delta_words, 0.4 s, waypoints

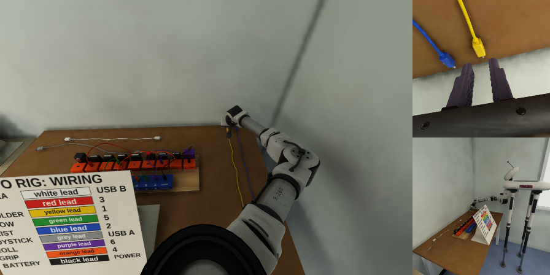R 133 634 703, 0 83 56, -100 0 0, 22. Base. Camera 1480, 0 72 69, 100 0 0

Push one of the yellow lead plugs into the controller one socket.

R down 30 away 1 tipaway 17
